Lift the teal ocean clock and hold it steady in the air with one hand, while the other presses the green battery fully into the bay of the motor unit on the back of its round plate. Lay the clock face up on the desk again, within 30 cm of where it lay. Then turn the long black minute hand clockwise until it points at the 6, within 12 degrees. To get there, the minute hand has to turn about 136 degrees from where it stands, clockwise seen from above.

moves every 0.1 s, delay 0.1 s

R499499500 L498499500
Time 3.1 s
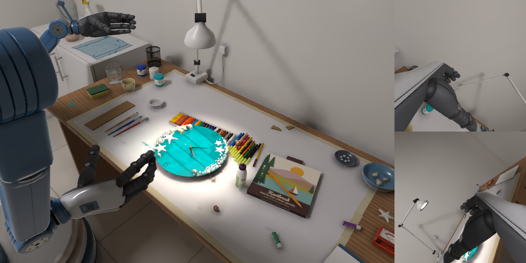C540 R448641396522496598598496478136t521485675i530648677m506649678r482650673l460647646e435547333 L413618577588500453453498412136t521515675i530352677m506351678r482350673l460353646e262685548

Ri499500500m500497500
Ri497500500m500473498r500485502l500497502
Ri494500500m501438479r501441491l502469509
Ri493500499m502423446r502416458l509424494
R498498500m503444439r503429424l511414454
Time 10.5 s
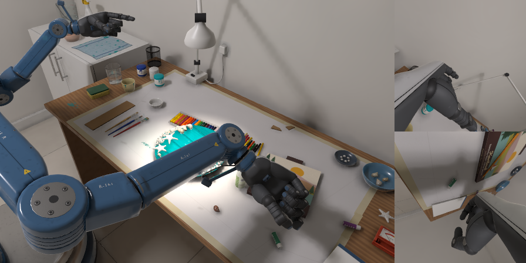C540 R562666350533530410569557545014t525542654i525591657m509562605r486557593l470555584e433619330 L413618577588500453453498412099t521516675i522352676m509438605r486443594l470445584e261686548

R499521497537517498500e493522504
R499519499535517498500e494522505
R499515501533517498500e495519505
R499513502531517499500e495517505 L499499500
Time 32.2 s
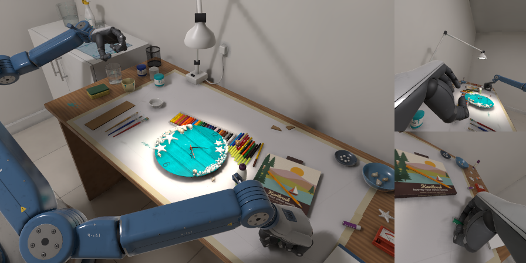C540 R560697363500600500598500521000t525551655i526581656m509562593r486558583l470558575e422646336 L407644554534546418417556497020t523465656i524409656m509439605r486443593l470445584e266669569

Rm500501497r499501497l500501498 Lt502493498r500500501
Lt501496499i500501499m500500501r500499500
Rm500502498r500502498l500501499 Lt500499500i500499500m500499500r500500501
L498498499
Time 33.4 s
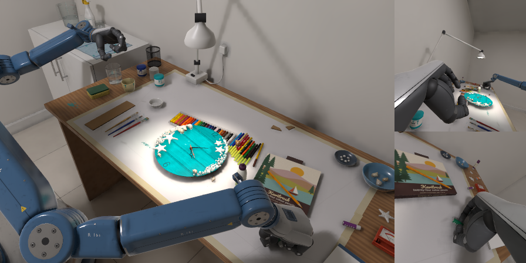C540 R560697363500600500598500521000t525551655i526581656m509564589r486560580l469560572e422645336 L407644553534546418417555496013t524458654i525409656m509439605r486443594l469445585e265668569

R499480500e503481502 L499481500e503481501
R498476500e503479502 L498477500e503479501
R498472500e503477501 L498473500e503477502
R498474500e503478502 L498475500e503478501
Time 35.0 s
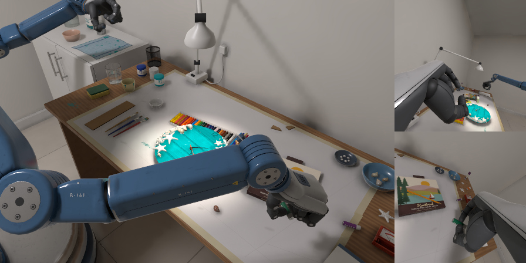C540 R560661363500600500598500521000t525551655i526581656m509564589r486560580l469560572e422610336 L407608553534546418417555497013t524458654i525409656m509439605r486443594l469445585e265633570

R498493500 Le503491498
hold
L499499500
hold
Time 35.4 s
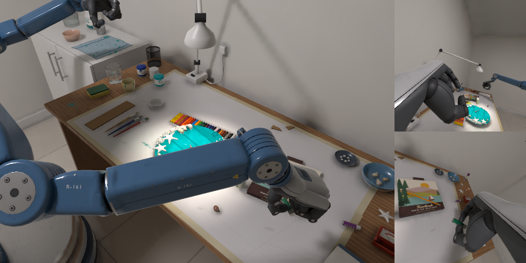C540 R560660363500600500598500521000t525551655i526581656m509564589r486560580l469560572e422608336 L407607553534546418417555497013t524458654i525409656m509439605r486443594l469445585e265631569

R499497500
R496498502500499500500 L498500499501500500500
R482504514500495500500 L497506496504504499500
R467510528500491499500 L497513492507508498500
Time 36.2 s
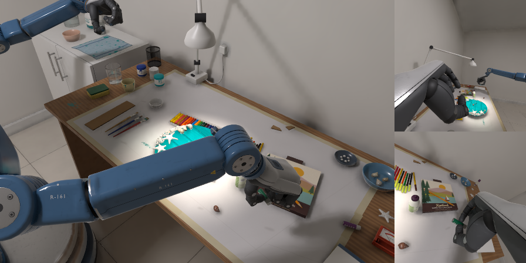C540 R541666380501600499592499539000t525551655i526581656m509564589r486560580l469560572e409617332 L406616548523557421420557518013t524458654i525409656m509439605r486443594l469445585e270630570

R459505536501487501500 L498517490510510498500
R459504536501487501500 L497517490510509498500
R458502537501487502500 L497516489510509498500
R458500537501487502500 L497516489510510498500
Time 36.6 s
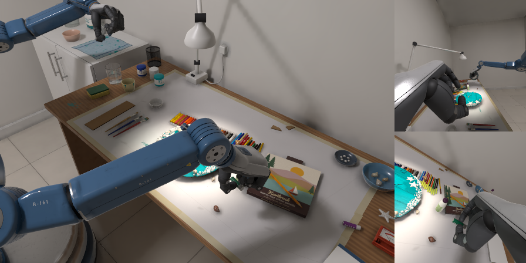C540 R527669393501600499584499554000t525551655i526581656m509564589r486560580l469560572e401621330 L405623545516566427425556535013t524458654i525409656m509439605r486443594l469445585e275628571

R458499537501488501500 L497516489510510498500
R458499537501488501500 L497517489510509498500
R458498537501487501500 L497516489510509498500
R458498538501487502500 L497517489510510498500
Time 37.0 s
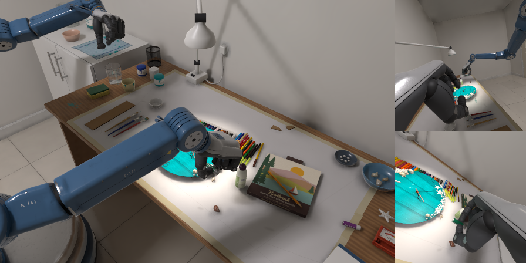C540 R509669409501600499574500568000t525551655i526581656m509564589r486560580l469560572e396623328 L404632541509576435433553553013t524458654i525409656m509439605r486443594l469445585e280627571

R458499537501487502500 L497517489510510498500
R458499537501487501500 L497517489510509498500
R458499537501487501500 L497516488510509498500
R458499537501487501500 L497516488510509498500
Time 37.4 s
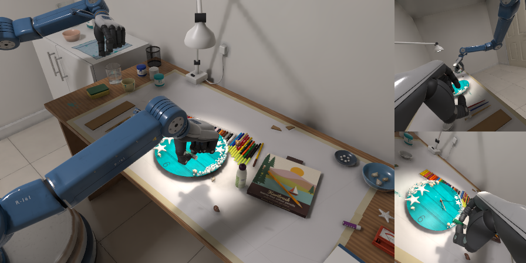C540 R492669425501600499560500580000t525551655i526581656m509564589r486560580l469560572e394624328 L403640536503584446443546568013t524458654i525409656m509439605r486443594l469445585e284625571

R458500537501488501500 L497517488510510498500
R458501537501488501500 L497517489509510497500
R459503537501487501500 L497517489509509497500
R459504536501487501500 L496517489510509498500
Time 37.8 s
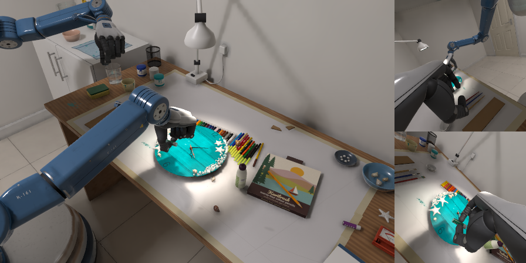C540 R473671443501600499542501591000t525551655i526581656m509564589r486560580l469560572e395625330 L402649532499591460457536583013t524458654i525409656m509439605r486443594l469445585e287625570

R458505536502488501500e504510513 L496517488510509498500
R459506536502488501500e504512516 L496517488510510498500e510496501
R460510536501488501500e505512518 L496518488510510498500e509496500
R462514535501488500500e505512519 L497517488510509497500e509497498
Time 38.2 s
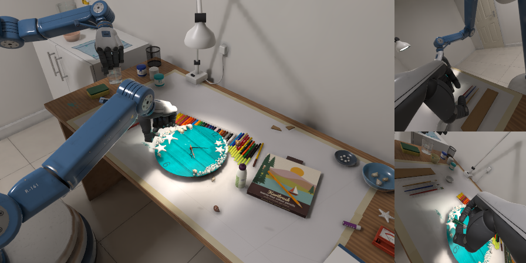C540 R458674456500600499527501596000t525551655i526581656m509564589r486560580l469560572e397629335 L400657528497596472469526592013t524458654i525409656m509439605r486443594l469445585e290623571

R462519534501488500500e501514520 L496517488509509497500e509499497
R463523532501489501500 L496517488509509498500
R465526531501490501500 L496517488509509498500
R465529530501490501500 L496518488510509498500
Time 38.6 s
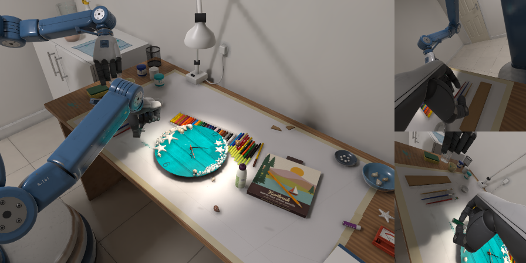C540 R443683470500600499511501599000t525551655i526581656m509564589r486560580l469560572e397635343 L399665524497599486483513598013t524458654i525409656m509439605r486443594l469445585e293623569

R465530530502490500500 L496518488510510497500
R468528529502490500500e492518523 L496516488509509497500
R479517518 L497509493505505499500
R492505507501498500500t501505497i500496499r499501499 L498502498
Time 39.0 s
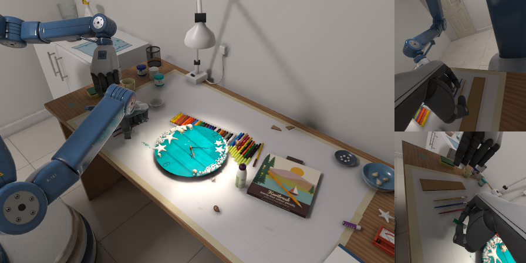C540 R430696483500600499497501600000t525551655i526581656m509564589r486560580l469560572e394641352 L398673519500600500496500600013t524458654i525409656m509439605r486443594l469445585e296623568

hold
hold
hold
hold
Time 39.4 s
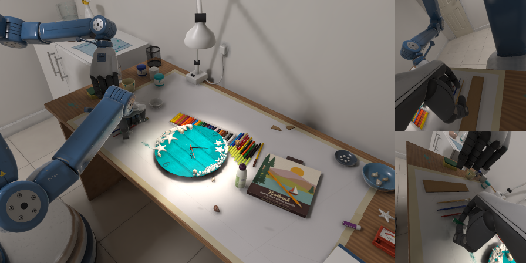C540 R429696483500600500496500600000t525552654i526581657m509564589r485561579l469560572e394641351 L398673519500600500496500600013t524458654i525409656m509439605r486443594l469445585e296623568

hold
R500499500
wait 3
R499501500
R499504500t501503499i501495497r500501500
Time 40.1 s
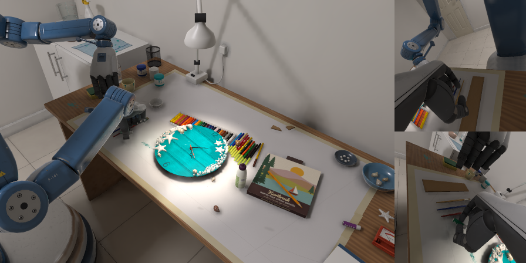C540 R430696483500600500496500600000t525552654i526581657m509564589r485561579l469560572e394641351 L398673519500600500496500600013t524458654i525409656m509439605r486443594l469445585e296623568

R499506500
R499507500
R498507500
R498506500
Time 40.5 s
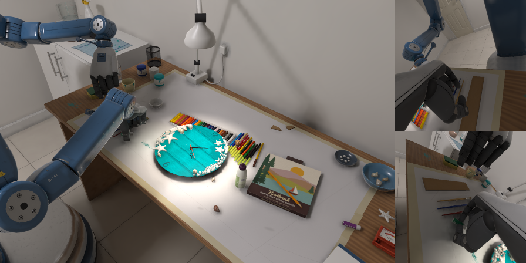C540 R430700483500600500497500600000t525551654i526581657m509564589r486561579l469560572e393642352 L398673519500600500496500600013t524458654i525409656m509439605r486443594l469445585e296623568

hold
hold
hold
R499501500
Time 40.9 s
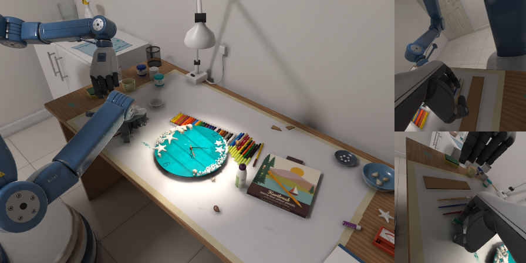C540 R430701483500600500496500600000t525551654i526581657m509564589r486561579l469560572e393642352 L398673519500600500496500600013t524458654i525409656m509439605r486443594l469445585e296623568

R499503500
hold
hold
Rt500503499i501497499
R499499499t500501500i500499500
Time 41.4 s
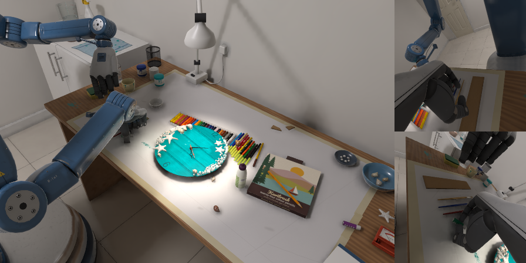C540 R430701483500600500496500600000t525551654i526580656m509564589r486561579l469560572e393642352 L398673519500600500496500600013t524458654i525409656m509439605r486443594l469445585e296623568

Rt500499500i500501500
hold
Rt500499500i500501500
R498499500t500499500i500501500
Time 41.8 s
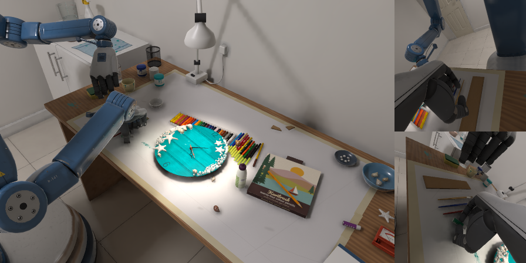C540 R430701483500600500496500600002t525549654i526582656m509564589r486561579l469560572e393642352 L398673519500600500496500600013t524458654i525409656m509439605r486443594l469445585e296623568

R498496500t500497500i499503500
R499492500t500492501i499509500m500499505r500498503l501498503
R500483500t499490500i498511500m500499508r500499505l500498504
R500475500t499489500i499512500m500499508r501495507l501497508
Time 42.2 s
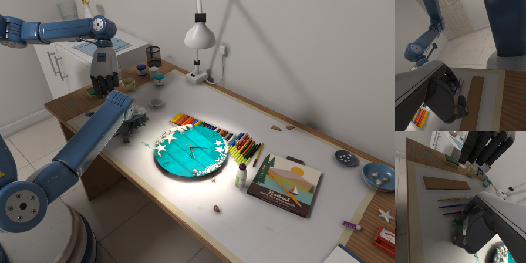C540 R430698483500600500497500600013t525542655i525590656m509563593r486559582l469558575e394641351 L398673519500600500496500600013t524458654i525409656m509439605r486443594l469445585e296623568

R506471498501502499500t499493500m500500509r500498508l500499505
R513472497503505499500m500499508r500500506l500500504e503497497
R522473495506507500500m500499506r500501505l500500502e499497494
R530472493508510500500m500500503r500500503l501500502e497497492
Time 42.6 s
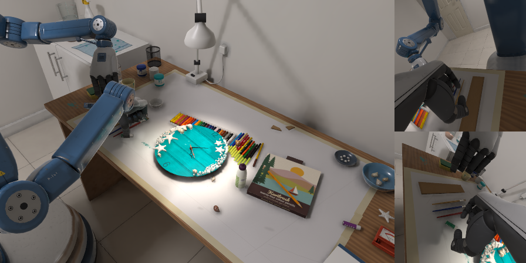C540 R434688482501600504501496600023t524535655i524597656m509562603r486558590l469557581e395639349 L398673519500600500496500600013t524458654i525409656m509439605r486443594l469445585e296623568

R538472492509512499500m500500502r500500503l501500502e495497491
R538475491509512499500r500500502l501500502e493499493
R525484494506508499500e495501497
R508494498502504499500l500499501e498502500
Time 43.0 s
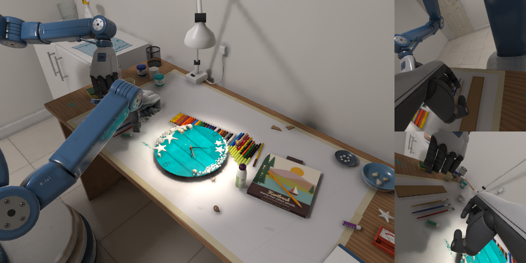C540 R449676479503599516517483597023t524535655i524597656m509562606r486558593l470557583e393638345 L398673519500600500496500600013t524458654i525409656m509439605r486443594l469445585e296623568

Rl500499501
hold
hold
hold
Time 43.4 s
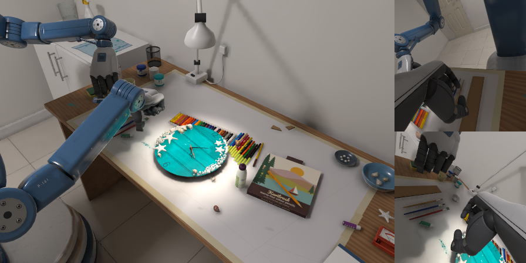C540 R450676479504599517519483597023t524535655i524597656m509562606r486557594l469556584e392639345 L398673520500600500496500600013t524458654i525409656m509439605r486443594l469445585e296623568

Rt505503501i499505503m500500501
R499499500t536522503i498530511m499499521r499499507l501500502
Rt562548492i502565507m496541564r497512549l499501523
Rt563572472i510586487m496616562r492572576l489531557
Rt531581454i511571472m498644519r490634544l476590552
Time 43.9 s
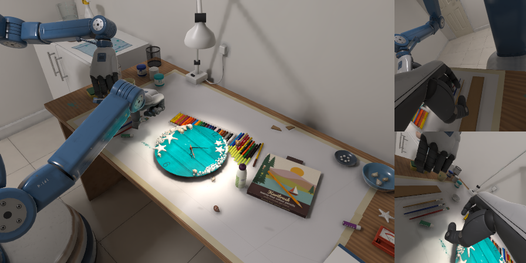C540 R450676479504599517519483597033t586579649i526663664m505604673r483571647l469558613e392639345 L398673519500600500496500600013t524458654i525409656m509439605r486443594l469445585e296623568

Rt493568455i511534480m501607479r493625500l473609515
Rt484540470i507513489r498571474l479582481
Rt489515488i504499500m501510492l494528485
Rt499502499i500477513m500488508r500498501l497507493
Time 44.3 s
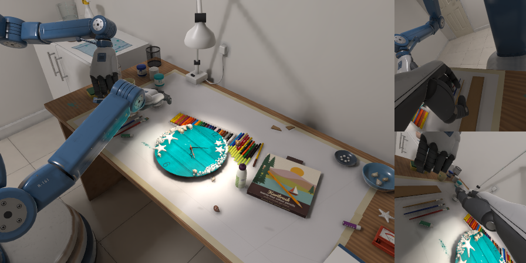C540 R450676479504599517518483597037t584646603i537700642m506710652r476697647l440668627e392639345 L398673519500600500496500600013t524458654i525409656m509439605r486443594l469445585e296623568

Rt505495504i496442518m501454519r502472514l502490507
Rt504493507i496428506m501428511r504440514l508464513
Rt504493507i497446495m501430496r505428500l512445506
Rt504494505m500459490r503446489l511447494
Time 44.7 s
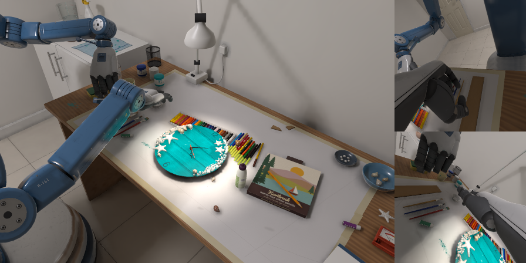C540 R450676479504599517518483597000t588640610i533624654m507637666r480637661l448630641e392639345 L398673519500600500496500600013t524458654i525409656m509439605r486443594l469445585e296623568

Rt504496502i500491496l506468490
Rt503498501i500495497m500494497
Rt501499501l502495498
Ri499494504m500498498r500494504
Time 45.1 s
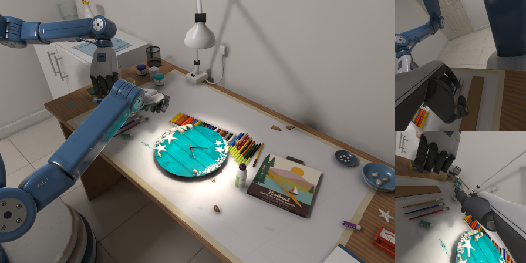C540 R450676479504599517518483597000t592636613i533614649m507620658r481611650l455598630e392639345 L398673519500600500496500600013t524458654i525409656m509439605r486443594l469445585e296623568

Ri499494504l500499499
Ri499494504r500494504
Ri499494503r501494503
Ri499494503r501493503
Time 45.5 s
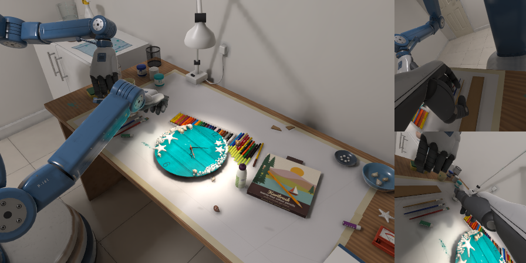C540 R450676479504599517518483597000t591636613i532607655m507620658r481604656l455597629e392639345 L398673519500600500496500600013t524458654i525409656m509439605r486443594l469445585e296623568

Ri499494503r501493503
Ri500493503r501493503
Ri500493503r501493503
Ri500493502r500493502
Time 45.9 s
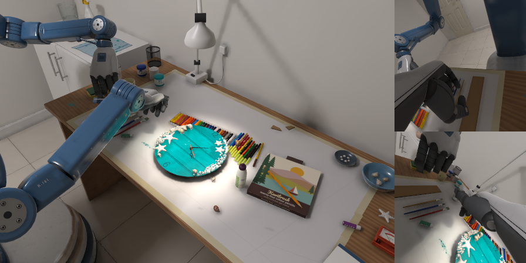C540 R450676479504599517518483597000t591636613i531600659m507620658r483596659l455597629e392639345 L398673519500600500496500600013t524458654i525409656m509439605r486443594l469445585e296623568

Ri499493502r500494502
Ri499493502r500497503
Ri499493502r500500503
Ri500493502r500502503
